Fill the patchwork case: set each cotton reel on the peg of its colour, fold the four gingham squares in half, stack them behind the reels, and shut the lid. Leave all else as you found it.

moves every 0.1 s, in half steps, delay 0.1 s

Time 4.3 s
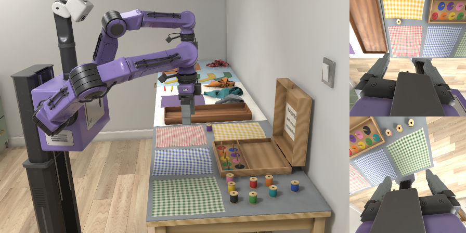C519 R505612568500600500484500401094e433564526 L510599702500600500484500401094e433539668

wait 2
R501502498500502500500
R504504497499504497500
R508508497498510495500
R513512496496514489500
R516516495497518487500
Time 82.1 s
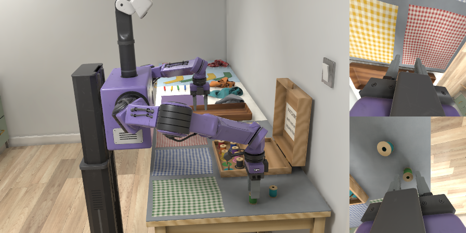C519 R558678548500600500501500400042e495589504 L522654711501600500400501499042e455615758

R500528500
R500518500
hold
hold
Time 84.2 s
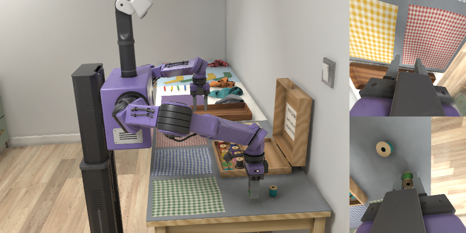C519 R558676548501600500501500400027e494588504 L522654711501600500400501499042e455615758

R486436567
R478462597
R476482614
R473494621e550470552
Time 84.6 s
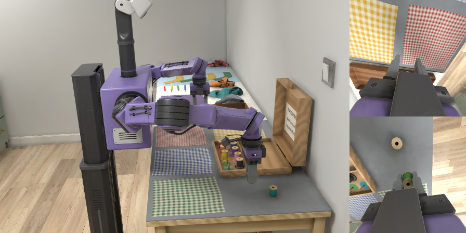C519 R556665557500600500501500400027e496581508 L522654711501600500400501499042e455615758

R474498623e553476556
R472500622
R472500622
R473500625
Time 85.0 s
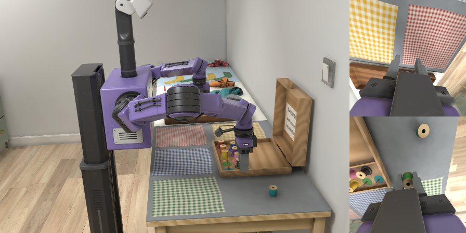C519 R552665576500600499501499400027e504577517 L522654711501600500400501499042e455615758

R473500625e553478582
R473500625e551482586
R474500623e546488586
R476500615
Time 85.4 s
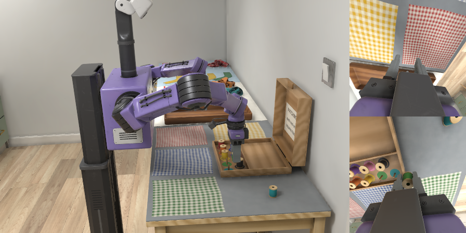C519 R548665595500600499501499400027e512574530 L522654711501600500400501499042e455615758

R477500607
R479502595
R482506580e524500564
R486516558
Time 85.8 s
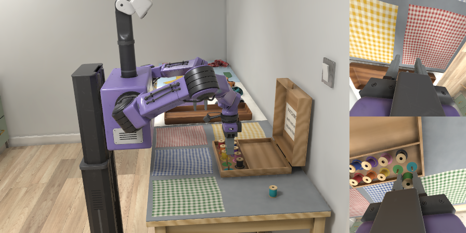C519 R544665611500600499501499400027e517572543 L522654711501600500400501499042e455615758

R490526538
R495530518
R498526508
hold
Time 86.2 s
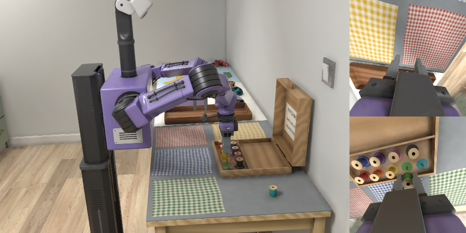C519 R543668617500600500501500400027e519574548 L522654711501600500400501499042e455615758

R500508500
hold
hold
hold
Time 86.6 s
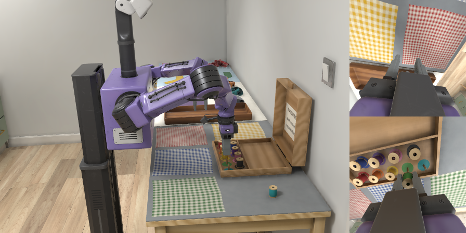C519 R543670618500600500501500400027e520574548 L522654711501600500400501499042e455615758

R500502500
R500504500
R502508501
R503510499
R503514499
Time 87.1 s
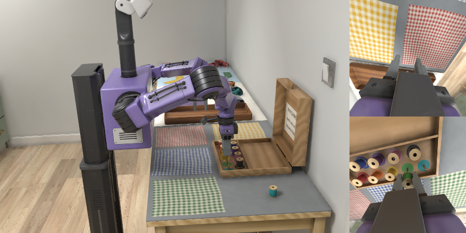C519 R543671618500600500501500400027e520575548 L522654711501600500400501499042e455615758

R503514499
R502516501
R500516500
R500516500
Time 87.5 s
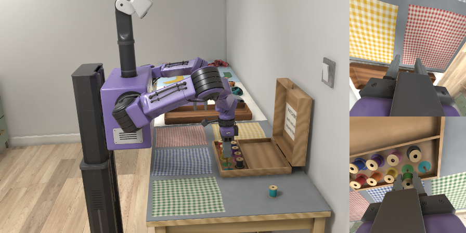C519 R543673618500600500501500400027e520576549 L522654711501600500400501499042e455615758

R500516500
R500516500
R500516500
R500516500
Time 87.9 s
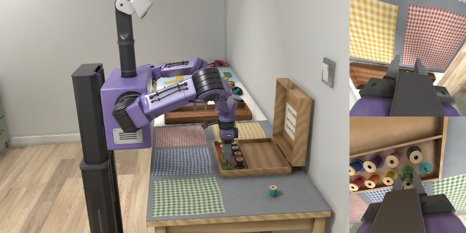C519 R543676618500600500501500400027e521577550 L522654711501600500400501499042e455615758

R500516500e505514498
R500516500
R500516500
R500516500
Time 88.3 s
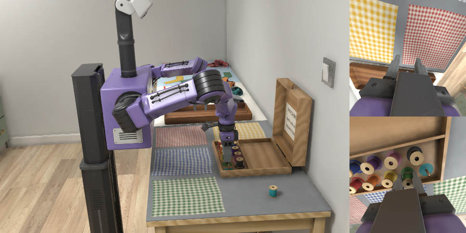C519 R543678618500600500501500400027e522579550 L522654711501600500400501499042e455615758

R500516500
R500514500
R500514500
hold
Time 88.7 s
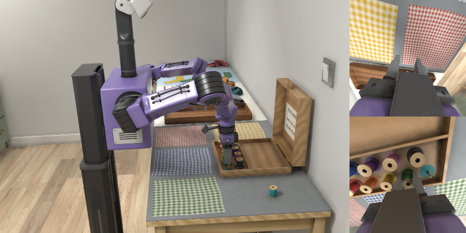C519 R544681618500600500501500400027e522580550 L522654711501600500400501499042e455615758

R498506499
hold
hold
hold
hold
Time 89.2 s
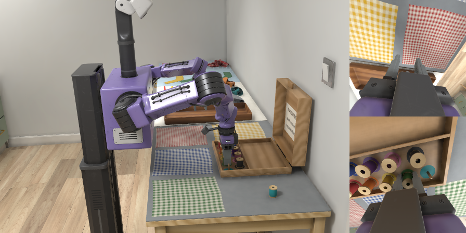C519 R543681618500600500501500400027e523580551 L522654711501600500400501499042e455615758

R500500500500500500515
hold
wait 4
R500490500
R500478500
